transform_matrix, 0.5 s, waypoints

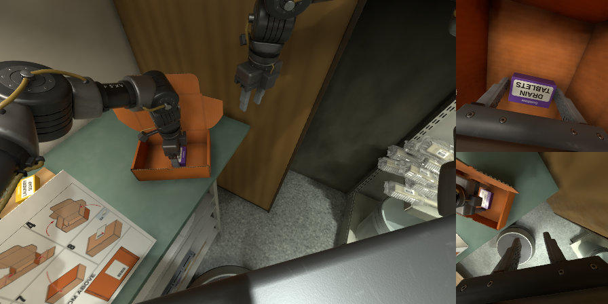R 543 -183 1028, 7 10 -99, 43 -90 -6, 43. L 583 59 799, 0 0 -100, 99 -17 0, 87. Base. Camera 123 -17 1388, 59 -14 -80, -23 -97 0
right matrix: 0.901 0.429 0.072 0.543 0.422 -0.902 0.096 -0.183 0.106 -0.056 -0.993 1.028; gripper: 0.043
left matrix: 0.172 0.985 0.000 0.583 0.985 -0.172 0.002 0.059 0.002 0.000 -1.000 0.799; gripper: 0.087
base: 0.000 0.000 0.000

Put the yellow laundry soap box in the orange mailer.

right matrix: 0.900 0.429 0.072 0.543 0.422 -0.902 0.095 -0.183 0.106 -0.056 -0.993 1.028
left matrix: 0.172 0.985 0.001 0.577 0.985 -0.172 0.002 0.071 0.002 0.000 -1.000 0.875; gripper: 0.091
